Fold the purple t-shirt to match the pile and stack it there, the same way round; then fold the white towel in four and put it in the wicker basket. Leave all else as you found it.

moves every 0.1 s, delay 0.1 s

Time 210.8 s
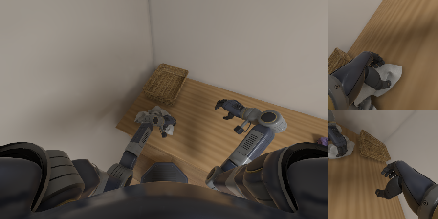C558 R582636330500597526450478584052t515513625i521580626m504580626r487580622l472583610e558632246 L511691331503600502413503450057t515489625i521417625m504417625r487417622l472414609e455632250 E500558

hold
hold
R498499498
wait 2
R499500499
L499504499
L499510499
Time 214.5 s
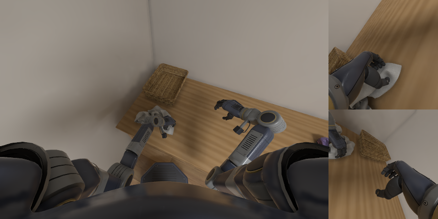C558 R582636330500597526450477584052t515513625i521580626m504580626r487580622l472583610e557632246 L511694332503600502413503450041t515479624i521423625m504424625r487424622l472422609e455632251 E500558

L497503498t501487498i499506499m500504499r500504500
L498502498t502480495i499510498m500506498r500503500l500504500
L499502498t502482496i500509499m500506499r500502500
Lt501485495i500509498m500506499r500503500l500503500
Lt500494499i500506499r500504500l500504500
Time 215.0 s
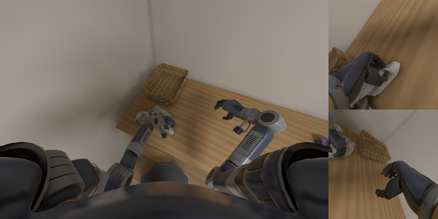C558 R582636330500597526450478584052t515513625i521580626m504580626r487580622l472583610e558632246 L511695331503600501413503450017t516463621i521432624m504429624r487429622l473427609e456632250 E500558

L499502499t500501501i500502500m500503500r500505500l500505500
Lt499506503i500499501m500501501
Lt499507503r500503500l500503500
Lt499506502i500498501r500503500l500502500
L499502499t500505502r500501500
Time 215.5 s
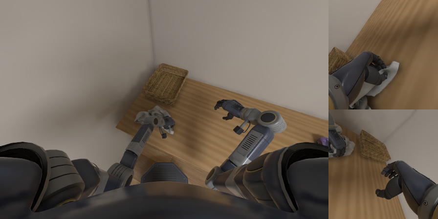C558 R582636330500597526450477584052t515513625i521580626m504580626r487580622l472583610e557632246 L511695332503600502413504450012t516461622i521436624m504433624r487435622l472433610e455632251 E500558

L499503499t499509502i500497501m500500501r500499500l500499500
Lt500505502m500499501r500501500l500501500
L498502498t500499500i500500501m500500501
Lt501495499i500503500m500501500
Lt500495498i500504499l500501500
Lt501489496i500507498m500504499r500501500l500501500
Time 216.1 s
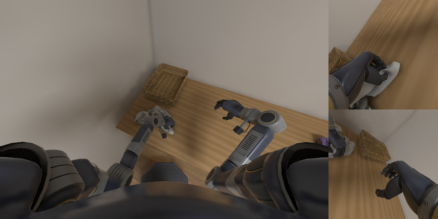C558 R582636330500597526450477584052t515513625i521580626m504580626r487580622l472583610e557632246 L511695332503600502413504450013t516463623i521435625m504434625r487437622l472435610e455632250 E500558

Lt501488496i500508498m500504499l500501500
L498501499t503480491i500512496m500506498
Lt503477488i499514494m500507497r500502500l500501500
L499502499t503477488i499515495m500507498l500502500
Lt503477488m501507498r500502500
hold
Lt503476487i500516494m501508497r500503500l500502500
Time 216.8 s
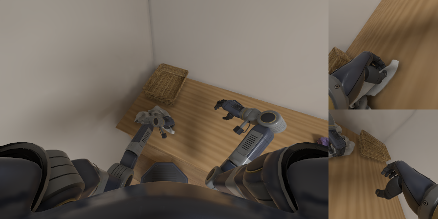C558 R582636330500597526450477584052t515513625i521580626m504580626r487580622l472583610e557632246 L511695332503600502413504450002t516456621i520439624m504438624r487439622l472438609e455632251 E500558

Li500517494
hold
L499503498t503475487m500508497
hold
L499502498m500508497l500501500
Li498518493m500509497r500503499
Lt503475486
hold
Lt503474486
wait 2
L497495500499498500500l500501500
L496484501498496500500
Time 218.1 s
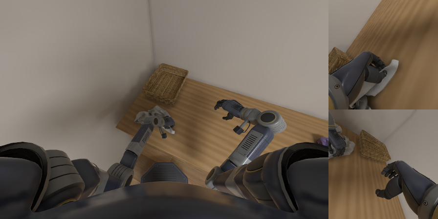C558 R582636330500597526450477584052t515513625i521580626m504580626r487580622l472583610e557632246 L511695332503600502413504450002t516455621i520439625m504439625r487441622l472441609e455632251 E500558

L496474502498494500500i500519493
L496468502498493499500
L495465503497493499500
L495463504497492499500m500509496r501503499
L495461504497491499500
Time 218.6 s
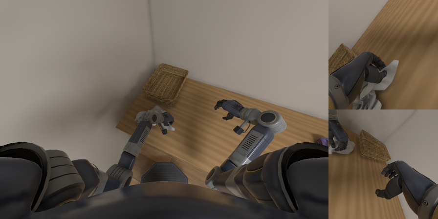C558 R582636330500597526450477584052t515513625i521580626m504580626r487580622l472583610e557632246 L509681333504600498419502441002t516455622i521439625m504439625r487441622l472442609e455632249 E500558

L495460504496491499500
L495458504496491498500
L494457504496490496500
L494456504496489495500
L494456504496488494500
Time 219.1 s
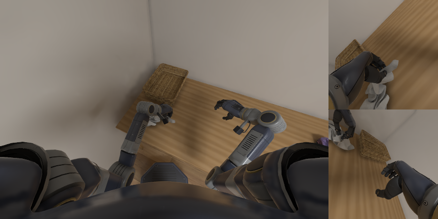C558 R582636329500597526450478584052t515513625i521580626m504580626r487580622l472583610e557632246 L506659335510599492431501428001t515455622i521439625m504439625r487442622l472442609e457631252 E500558

L494455504496488493500
L494455504496488492500
L494456504496488492500e515495515
L495457504497488493500e517494516
L496459503497488493500
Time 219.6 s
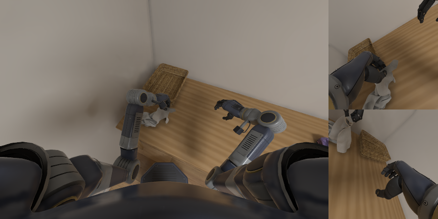C558 R582636329500597526450478584052t515513625i521580626m504580626r487580622l472583610e557632246 L504634338525596489450503413001t515455622i521439625m503439624r487442622l472442609e463629259 E500558

L495460503496488493500
L495462503496489493500
L496463503497489493500
L496466503497490494500
L496468503497491495500
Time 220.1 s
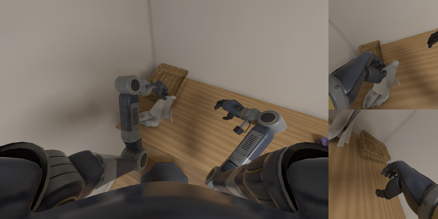C558 R582636329500597526450478584052t515513625i521580626m504580626r487580622l472583610e557632246 L502613340540591491471503404001t515455621i521439625m503439624r487442622l472442609e471625269 E500558

L497471502497491495500
L497474501498492495500
L497477501498493495500
L498479501498493496500
L498486501499495497500
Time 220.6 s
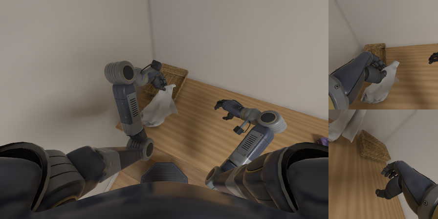C558 R582636329500597526450478584052t515513625i521580626m504580626r487580622l472583610e557632246 L501597342550586494487500401001t514455621i521439625m503439624r487442622l472442609e477618278 E500558

hold
L499499499500500500500
hold
hold
hold
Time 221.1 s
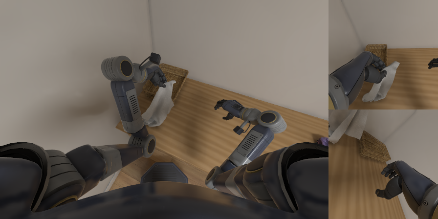C558 R582636329500597526450478584052t515513625i521580626m504580626r487580622l472583610e557632246 L501594342553585495491499400001t514455621i521439625m503439624r487442622l472442609e478617280 E500558

L499499498
hold
hold
hold
hold
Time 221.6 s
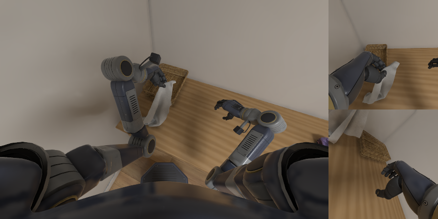C558 R582636329500597526450478584052t515513625i521580626m504580626r487580622l472583610e557632246 L501594342552585495491499400001t514455621i521439625m503439624r487442622l472442609e478617280 E500558

B499496497
B497487490
B495477482
B493468475
B491459469
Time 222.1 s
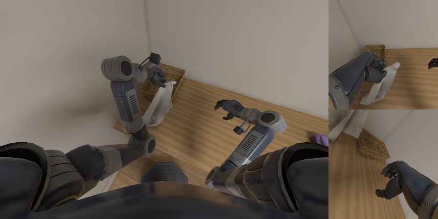C559 R583635329501597526450478584052t515513625i521580626m504580626r487580622l472583610e560632245 L502594342553585495491499400001t514455621i521439625m503440624r487442622l472442609e481617280 E500558

B489452464
B487447460
B486444456
B485442454
B485441454
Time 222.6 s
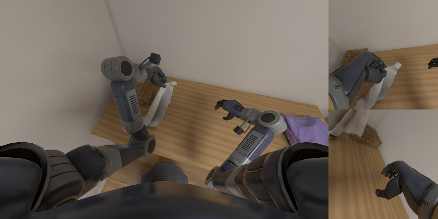C559 R582636329500597526450478584052t515513625i521580626m504580626r487580622l472583610e557632245 L501594342553585495491499400001t515455622i521439625m503440624r487442622l472442609e479617279 E500558

L499499498 B485441455
B486444457
B487449460
B489455465
B491462470
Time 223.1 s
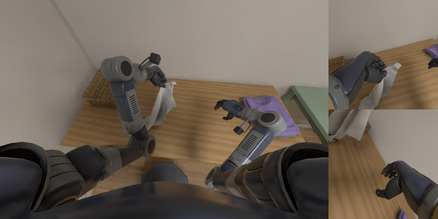C558 R581636329499597526450477584052t515513625i521580626m504580626r487580622l472583610e556632246 L501594342552585495491499400001t515455622i521439625m503440624r488442622l472442609e477617280 E500558

B494470477
B496479484
B498489491
hold
hold
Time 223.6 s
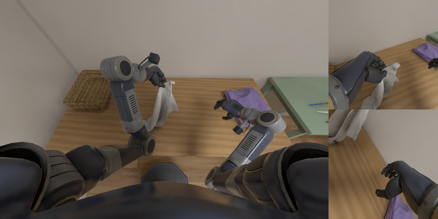C558 R581636330499597526450477584052t515513625i521580626m504580626r487580622l472583610e555632246 L500594342552585495491499400001t515455622i521439625m503440624r488443622l472442609e477617280 E500558

hold
hold
hold
L501499498
R499499499 L499497499500499499500
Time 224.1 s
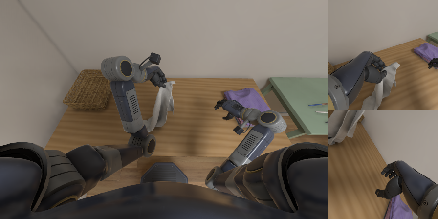C558 R582635329500597526450478584052t515513625i521580626m504580626r487580622l472583610e558632246 L501594342553585495491499400001t515455622i521439625m503440624r488443622l472442609e479617280 E500558

L496489500501497497500
L494479500501494496500
L493472500501492495500
L494468500502491493500
L494465500503490492500
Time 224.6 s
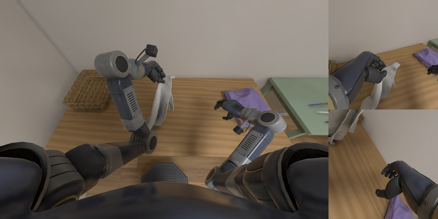C558 R582635329500597526450478584052t515513625i521580626m504580626r487580622l472583610e558632246 L500586343557582500499501400001t515455622i521439625m503440624r488443622l472442609e481613284 E500558

L494462500503490492500
L493459501502489492500e520472515
L492457501502488491500e535462508
L493457500503488491500e536460503
L494457499503488491500e525463505
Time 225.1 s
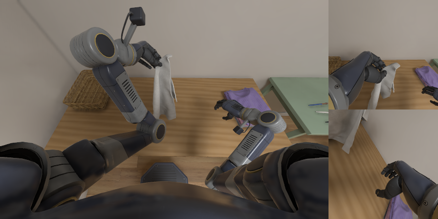C558 R582635329500597526450478584052t515513625i521580626m504580626r487580622l472583610e557632246 L497564344568572517520504402001t515455621i521439625m503440624r488442622l472442609e491599290 E500558

L493457500502487491500i499519492e515467508
L493457501502488491500e516466505
L493459501503489491500e521464497
L493462500503489492500t505474486e523465491
L494465499503489493500e521467487
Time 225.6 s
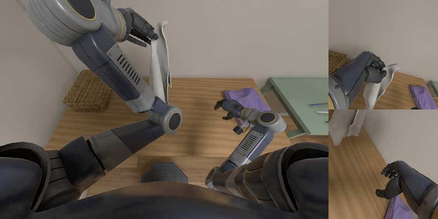C558 R582636329500597526450478584052t515513625i521580626m504580626r487580622l472583610e557632246 L494541346573558536542503409000t514455621i520439625m503440624r488442622l472442609e503579292 E500558

L495468499502491493500e519468485
L496472500502492494500e515472485
R499500499 L496477500502493495500e510478488
L497487499m501509496e506490493
L498496499
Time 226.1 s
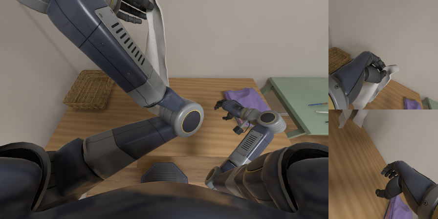C558 R581636329500597526450477584052t515513625i521580626m504580626r487580622l472583610e557632246 L491524347572548550557500418000t514454621i520439625m503439625r488442622l472442609e512563285 E500558

hold
hold
hold
hold
L498499498
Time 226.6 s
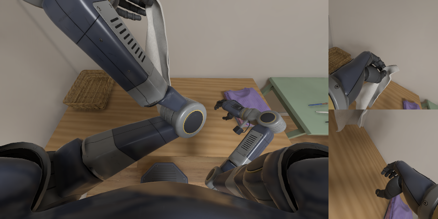C558 R582636329500597526450478584052t515513625i521580626m504580626r487580622l472583610e557632246 L491523347572547551558500418000t514454621i520439625m504439625r488442622l472442609e513562284 E500558

hold
L498499498
hold
hold
hold
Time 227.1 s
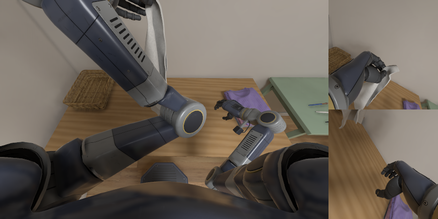C558 R582636329500597526450478584052t515513625i521580626m504580626r487580622l472583610e557632246 L491523347572547551558500418000t514454621i520439625m504439625r487442622l472442609e512562285 E500558

E500495
E500476
E500452
E500438
E500444
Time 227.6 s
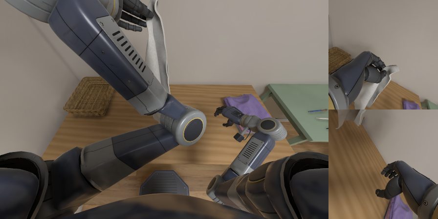C554 R582637328500597526450477584052t515513625i521580626m504580626r487580622l472583610e557633245 L491525346572547551558500418000t514454621i520439625m504439625r487442622l472442609e512563283 E500553

hold
hold
hold
hold
hold
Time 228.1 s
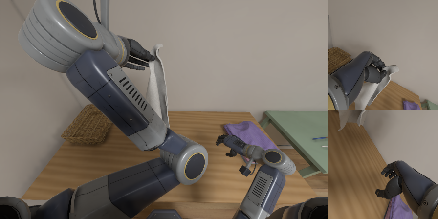C542 R581641326500597526450478584052t515513625i521580626m504580626r487580622l472583610e557637242 L491528344572547551558500418000t514454621i520439625m504439625r487442622l472442609e512567281 E500542

hold
hold
hold
hold
hold
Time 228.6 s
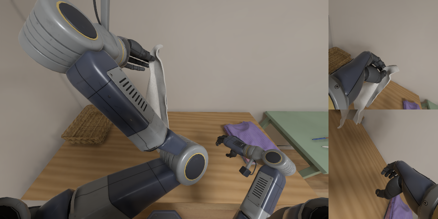C542 R581641326500597526450478584052t515513625i521580626m504580626r487580622l472583610e557637242 L491528344572547551558500418000t514454621i520439625m504439625r488442622l472442609e512567281 E500542

hold
hold
hold
hold
hold
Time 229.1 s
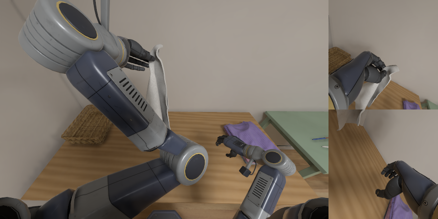C542 R581641326500597526450478584052t515513625i521580626m504580626r487580622l472583610e557637242 L491528344572547551558500418000t514454621i520439625m504439625r487442622l472442609e512567281 E500542

hold
hold
hold
hold
hold
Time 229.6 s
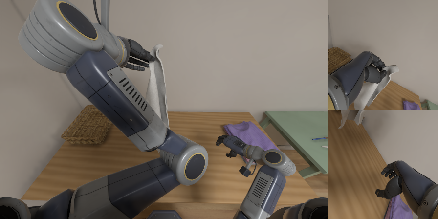C542 R581641326500597526450478584052t515513625i521580626m504580626r487580622l472583610e557637242 L491528344572547551558500418000t514454621i520439625m504439625r487442622l472442609e512567281 E500542

hold
hold
hold
hold
hold
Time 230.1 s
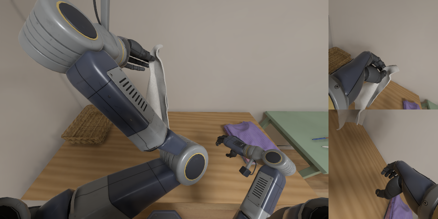C542 R581641326500597526450478584052t515513625i521580626m504580626r487580622l472583610e557637242 L491528344572547551558500418000t514454621i520439625m504439625r487442622l472442609e512567281 E500542

hold
hold
hold
hold
hold
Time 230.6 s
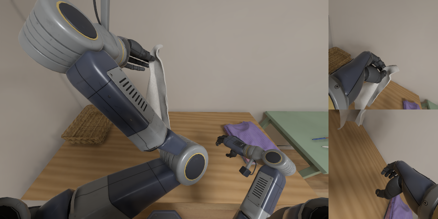C542 R581641326500597526450478584052t515513625i521580626m504580626r487580622l472583610e557637242 L491528344572547551558500418000t514454621i520439625m504439625r487442622l472442609e512567281 E500542

hold
hold
hold
hold
hold
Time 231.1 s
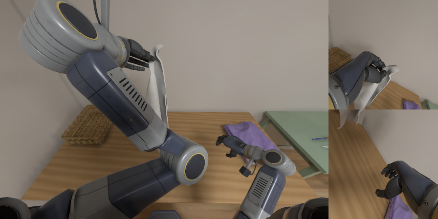C542 R581641326500597526450478584052t515513625i521580626m504580626r487580622l472583610e557637242 L491528344572547551558500418000t514454621i520439625m504439625r487442622l472442609e512567281 E500542

hold
hold
hold
hold
hold
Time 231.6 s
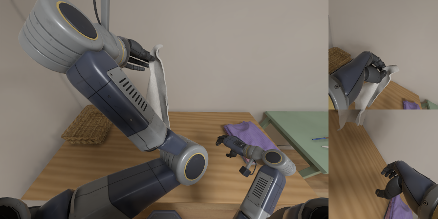C542 R581641326500597526450478584052t515513625i521580626m504580626r487580622l472583610e557637242 L491528344572547551558500418000t514454621i520439625m504439625r487442622l472442609e512567281 E500542

hold
hold
hold
hold
hold
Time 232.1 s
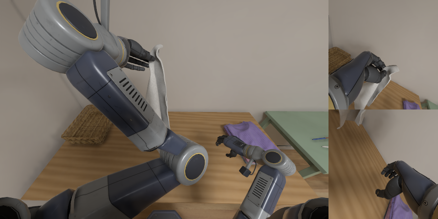C542 R581641326500597526450478584052t515513625i521580626m504580626r487580622l472583610e557637242 L491528344572547551558500418000t514454621i520439625m504439625r487442622l472442609e512567281 E500542

hold
hold
hold
hold
hold
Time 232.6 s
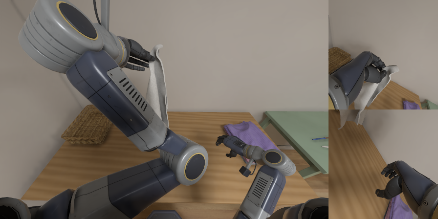C542 R581641326500597526450478584052t515513625i521580626m504580626r487580622l472583610e557637242 L491528344572547551558500418000t514454621i520439625m504439625r487442622l472442609e512567281 E500542

hold
hold
hold
hold
hold
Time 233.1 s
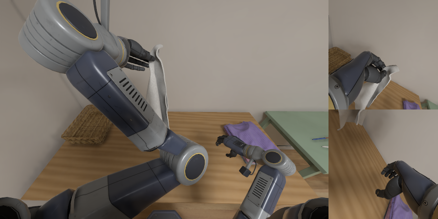C542 R581641326500597526450478584052t515513625i521580626m504580626r487580622l472583610e557637242 L491528344572547551558500418000t514454621i520439625m504439625r487442622l472442609e512567281 E500542

hold
hold
hold
hold
hold
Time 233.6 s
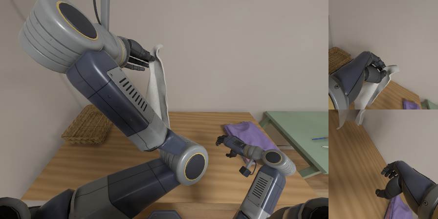C542 R581641326500597526450478584052t515513625i521580626m504580626r487580622l472583610e557637242 L491528344572547551558500418000t514454621i520439625m504439625r487442622l472442609e512567281 E500542

hold
hold
hold
hold
hold
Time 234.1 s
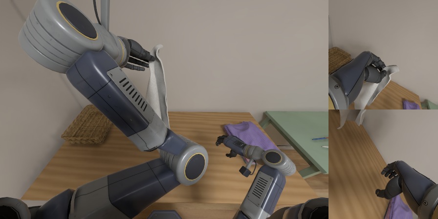C542 R581641326500597526450478584052t515513625i521580626m504580626r487580622l472583610e557637242 L491528344572547551558500418000t514454621i520439625m504439625r487442622l472442609e512567281 E500542

hold
hold
hold
hold
hold
